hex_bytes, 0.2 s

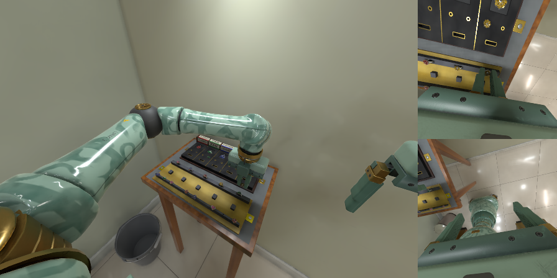R 294 221 104, 0 100 0, 84 0 -54, 110. L 118 391 316, 0 100 -1, 84 0 -54, 13. Base. Head 32 34. Camera 435, 0 55 83, 100 0 0

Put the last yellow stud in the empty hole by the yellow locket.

8008008008008008000009F683E7FE800800800F70800800800800800
